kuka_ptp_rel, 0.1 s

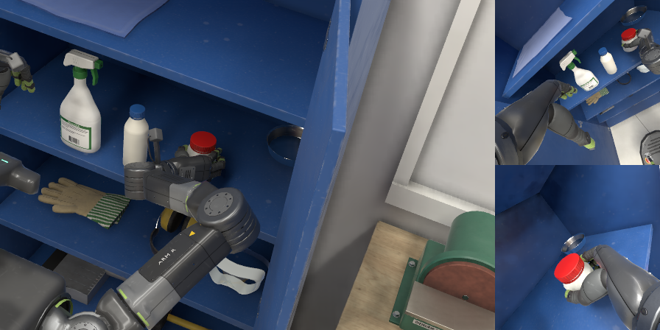R joints 119 26 -123 105 -146 84 11, 624 -149 79, 91 26 -32, 28 -96 3, 66, tips 15 12 125, 21 93 128, 4 92 126, -12 90 122, -28 91 108. L joints 135 39 -68 102 101 -114 66, 334 159 281, 0 0 -100, -100 0 0, 96, tips 15 12 123, 21 -106 124, 4 -106 125, -13 -107 122, -28 -104 102. Torso joints 334. Camera -614 -611 1174, 74 20 -64, 38 -91 15

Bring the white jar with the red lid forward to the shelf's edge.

R: PTP_REL {A1 0.09, A2 0.07, A3 -0.17, A4 2.24, A5 -0.51, A6 1.98, A7 1.05}
R: GRIP(50.4)
